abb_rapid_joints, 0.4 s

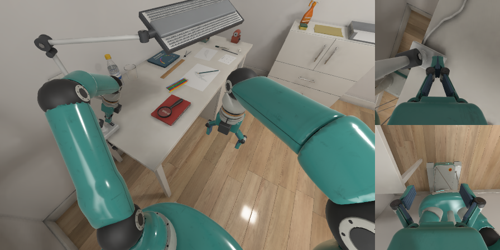R joints -43 39 79 -15 76 49, 430 85 201, 0 0 -100, 0 -100 0, 96. L joints 45 27 86 -49 59 94, 324 650 60, -28 35 -90, 91 41 -12, 0. Torso joints 411. Camera 124 40 641, 52 33 -79, 53 -85 0
T_ROB_R: MoveAbsJ [-43.3,39.5,78.7,-14.8,76.4,48.6], vmax, fine, tool0;
T_ROB_R: g_MoveTo 96.0;
T_ROB_L: MoveAbsJ [44.6,27.1,86.2,-48.7,59.2,94.3], vmax, fine, tool0;
T_ROB_L: g_MoveTo 0.0;
Set_torso [410.9];

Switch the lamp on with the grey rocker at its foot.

T_ROB_R: MoveAbsJ [-43.3,39.5,78.6,-14.9,76.4,48.6], vmax, fine, tool0;
T_ROB_L: MoveAbsJ [45.1,28.3,86.6,-49.4,57.9,95.3], vmax, fine, tool0;
